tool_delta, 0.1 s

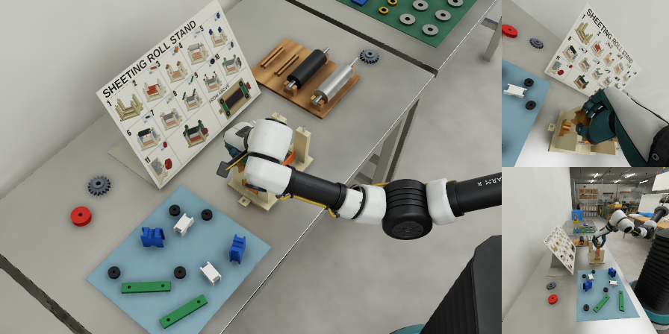R -21 1058 755, 10 99 8, -59 0 80, 19, tips 16 30 124, 21 64 126, 4 64 125, -13 64 122, -28 60 109. Base. Camera 1233, 0 82 57, 100 0 0

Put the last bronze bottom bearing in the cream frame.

R487503502498501486485t499524491i500485495m500494498r500495498l500499500 B500500500
